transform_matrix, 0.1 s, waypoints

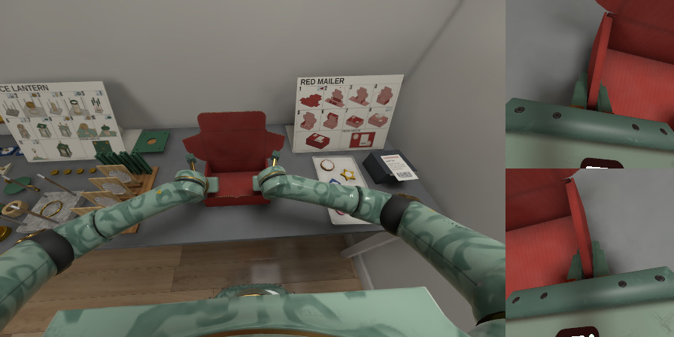R 495 -78 26, 54 -3 -84, -1 -100 3, 10. L 497 148 26, 55 1 -83, 0 -100 -1, 9. Base. Head -3 53. Camera 154 -4 572, 60 -3 -80, -5 -100 0
right matrix: 0.839 -0.012 0.544 0.495 0.006 -0.999 -0.032 -0.078 0.544 0.030 -0.839 0.026; gripper: 0.010
left matrix: 0.835 0.003 0.551 0.497 -0.001 -1.000 0.007 0.148 0.551 -0.007 -0.835 0.026; gripper: 0.009
base: 0.000 0.000 0.000
head: -0.052 0.930

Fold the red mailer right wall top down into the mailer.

right matrix: 0.817 -0.038 0.575 0.498 0.014 -0.996 -0.086 -0.080 0.576 0.079 -0.814 0.011; gripper: 0.021
left matrix: 0.820 0.004 0.572 0.498 -0.004 -1.000 0.012 0.147 0.572 -0.012 -0.820 0.023; gripper: 0.001
base: 0.000 0.000 0.001
head: -0.050 0.938
